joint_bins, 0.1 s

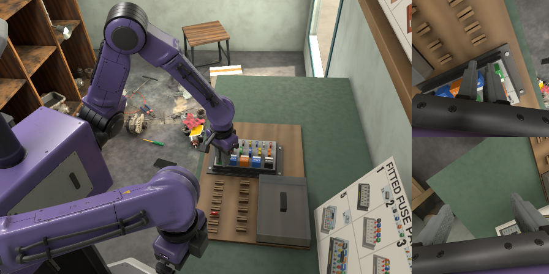R joints 140 6 55 78 115 98 -158, 489 2 293, 0 0 -100, 0 100 0, 94. L joints 161 9 -30 127 13 -37 46, 352 422 96, 0 0 -100, -95 32 0, 15. Torso joints 749. Base. Camera 701 -223 905, -39 61 -69, 88 47 -7

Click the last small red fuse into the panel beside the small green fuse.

128 128 128 128 128 128 128 255 128 125 137 130 125 128 126 41 128 128 128 128
